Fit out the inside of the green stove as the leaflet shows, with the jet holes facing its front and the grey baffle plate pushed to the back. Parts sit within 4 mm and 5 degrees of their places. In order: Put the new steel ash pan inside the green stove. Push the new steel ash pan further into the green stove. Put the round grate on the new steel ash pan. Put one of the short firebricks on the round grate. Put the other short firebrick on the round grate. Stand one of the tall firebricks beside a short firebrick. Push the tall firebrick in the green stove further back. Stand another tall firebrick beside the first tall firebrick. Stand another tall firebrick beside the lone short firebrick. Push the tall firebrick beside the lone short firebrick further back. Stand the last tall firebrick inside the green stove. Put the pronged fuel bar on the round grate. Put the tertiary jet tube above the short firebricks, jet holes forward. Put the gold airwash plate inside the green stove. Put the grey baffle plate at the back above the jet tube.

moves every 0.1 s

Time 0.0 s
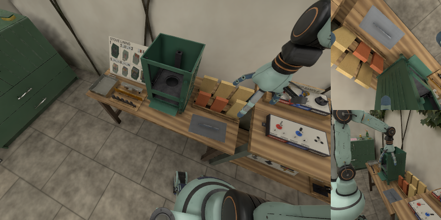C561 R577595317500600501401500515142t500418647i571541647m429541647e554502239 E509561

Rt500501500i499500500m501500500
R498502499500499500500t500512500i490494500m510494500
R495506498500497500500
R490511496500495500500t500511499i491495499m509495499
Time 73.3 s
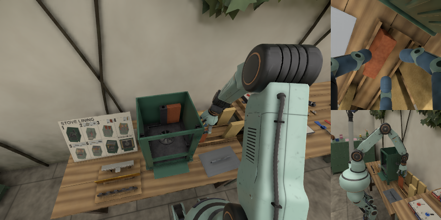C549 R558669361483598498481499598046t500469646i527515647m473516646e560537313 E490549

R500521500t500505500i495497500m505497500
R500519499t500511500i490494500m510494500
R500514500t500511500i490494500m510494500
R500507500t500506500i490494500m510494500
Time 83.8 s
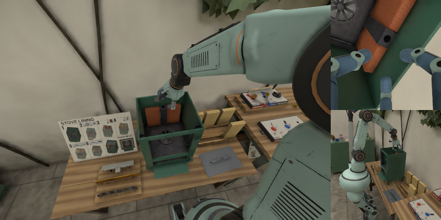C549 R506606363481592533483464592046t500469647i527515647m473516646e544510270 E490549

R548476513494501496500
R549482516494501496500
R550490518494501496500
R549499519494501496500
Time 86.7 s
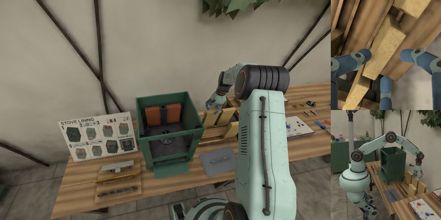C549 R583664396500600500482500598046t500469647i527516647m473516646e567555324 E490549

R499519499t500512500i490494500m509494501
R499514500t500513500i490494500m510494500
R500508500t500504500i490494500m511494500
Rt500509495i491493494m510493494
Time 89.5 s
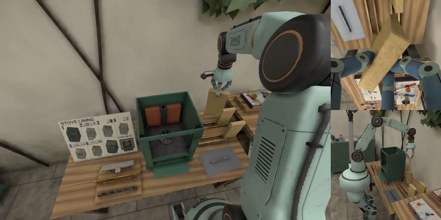C549 R568605378516599504544490589017t500475647i507509642m492509642e553520293 E490549

R472453488504515499500
R472455488504515499500
R471455487504516499500
R470455487504516500500t500532482m500479494
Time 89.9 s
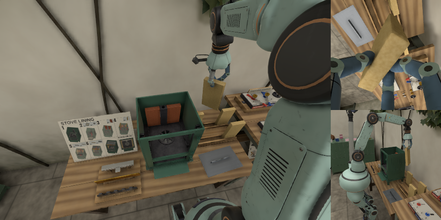C549 R556585373519598506563483576017t500475647i507509642m492509642e548514283 E490549

R470457487504516500500
R469458487504516500500
R466460486504516500500
R462465485504516500500
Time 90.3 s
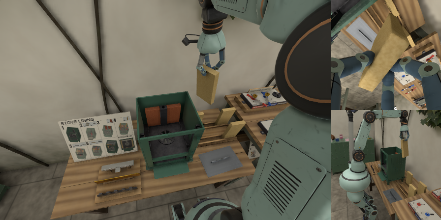C549 R542567367520598507579479557017t500475647i507509642m492509643e545512277 E490549

R459472484503517501500
R455484483502517502500
R454499484502517502500t500532481i501479494
R461515487501516502500
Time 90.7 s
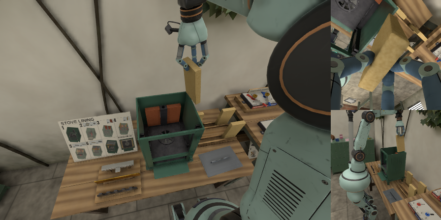C549 R523560359520598507592479534017t500475647i507509642m492509643e541512275 E490549

R472528490501514501500
R486538495501510501500
R496545498501506500500
R503550500
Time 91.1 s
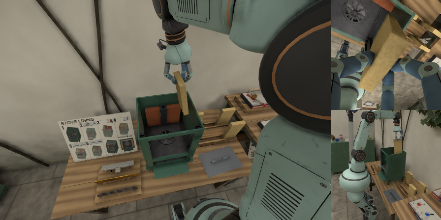C549 R515576356520598505596479519017t500475647i507509643m492509643e540512275 E490549

R505552501500501500500
R505553501
R505551501
R505546500
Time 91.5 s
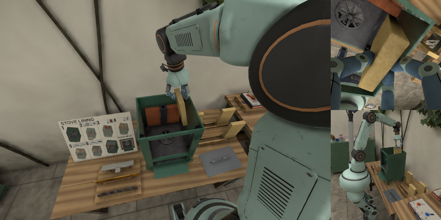C549 R517600357521598504596479518017t500475647i507509643m492509643e539513279 E490549

R504539500
R503528500
R502518500
R501508500
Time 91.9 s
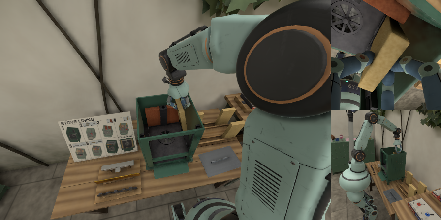C549 R519613357521598504596479518017t500475647i507509643m492509643e538515282 E490549

R500501500
hold
hold
hold
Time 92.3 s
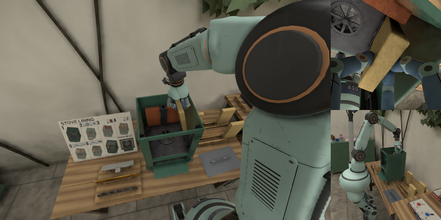C549 R519614357520598504596479518017t500475647i507509643m492509643e537515283 E490549

R502504500
R504509501
R505512501
R505513501500499500500
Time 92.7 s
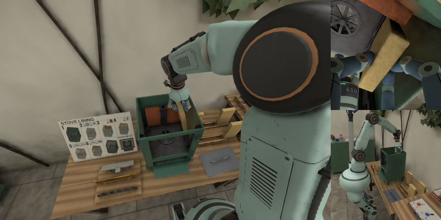C549 R520618358520598504596479518017t500475647i507509643m492509643e537516284 E490549

R503513501
R501511500
R499509499
R499507499
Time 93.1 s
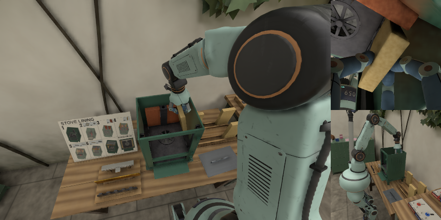C549 R521623358520598504596479519017t500475647i507509643m492509643e537517286 E490549

hold
R500500500
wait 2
R500501500500500499500t500518492i500489497m501490497
Rt500499500i499500500m501500500
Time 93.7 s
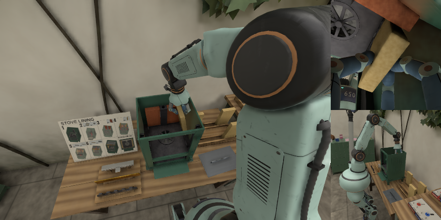C549 R521624358521598505596479519017t500474647i507509643m492509643e536518287 E490549

R500500499500500498500t500498500i502501500m498501500
Rt500496500i504502500m496502500
R500500500500500498500i505502500m495502500
R500499500500500498500
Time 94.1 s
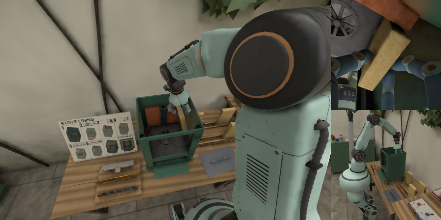C549 R521624358523597505595476519024t500470647i510511643m489511643e536518287 E490549

R499499500501500496500t500499500
R499498500502500494500
R499497500502500492500
R499497500501500492500
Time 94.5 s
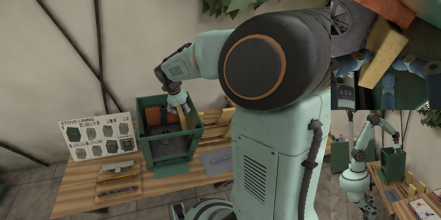C549 R521622358533594507593467518028t500469647i512512643m487512643e534518287 E490549

R499497499501500492500
R500497500502501492500t500501500i504502501m496501501
R503496501502501492500
R507496502501500494500i505501501m495501501
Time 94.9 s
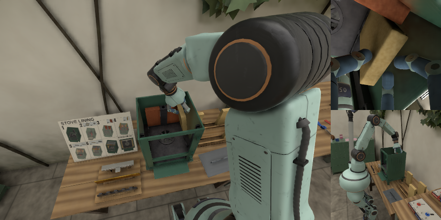C549 R522621358543590508588456516031t500469647i515514643m484513644e531519288 E490549

R510495502501500495500t500501500m497501501
R511496501501500496500
R507498501t500502499i503500501m497501501
Rt500502500i504501502m496501502
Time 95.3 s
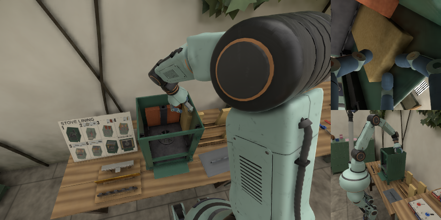C549 R525619358547588509586452516034t500471646i518513644m481514645e532519288 E490549

Ri505501502m495501502
hold
Ri503500501m497500501
Ri502500501
hold
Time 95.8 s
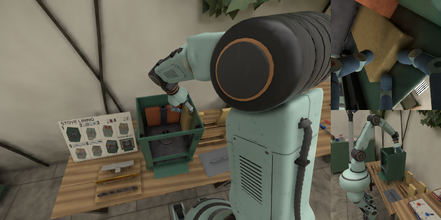C549 R525620358547588509586452516039t500472647i524514647m476514647e532519288 E490549

hold
Ri501500500
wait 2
R498498496499498499500
R495497492498495499500
R493497486497491498500
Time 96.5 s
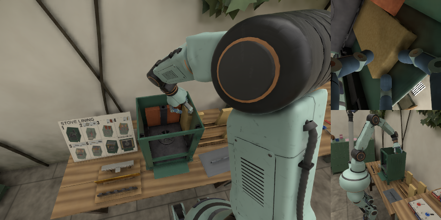C549 R524619356547587510585451521040t500472647i524514647m476514647e532519287 E490549

R492499481495488498500
R492503477494486497500
R493508476493484497500
R495513479492483497500
